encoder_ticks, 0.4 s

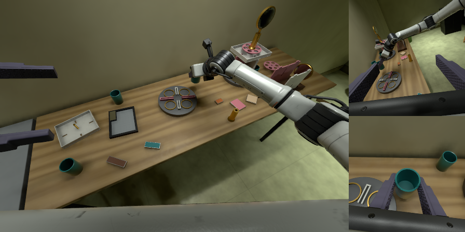R joints 59 24 -64 71 -145 53 35, 724 -128 107, 69 16 -70, 23 -97 0, 47. L joints -10 48 45 132 127 -82 135, 318 220 374, 31 -91 -27, -95 -28 -14, 128. Torso joints 383. Base. Camera 143 -2 562, 58 -2 -81, -3 -100 0
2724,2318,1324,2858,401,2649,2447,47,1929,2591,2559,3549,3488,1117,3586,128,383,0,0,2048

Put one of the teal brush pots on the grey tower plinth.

2687,2310,1305,2947,366,2669,2475,37,1929,2591,2559,3550,3488,1118,3587,128,383,0,0,2048
